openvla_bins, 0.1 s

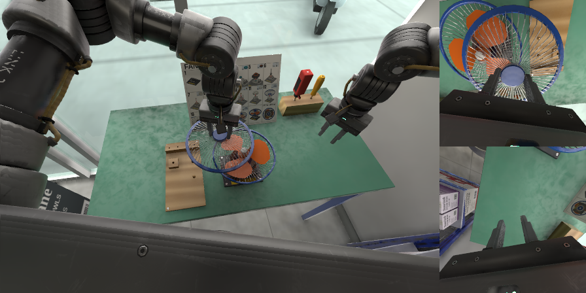R 358 -35 593, 0 53 85, -69 -61 38, 34. L 1 -43 588, 0 53 85, -98 -17 10, 49. Camera 695, 0 -53 -85

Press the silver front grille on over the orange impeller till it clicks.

128 128 128 128 128 128 78 143 132 125 128 128 128 90
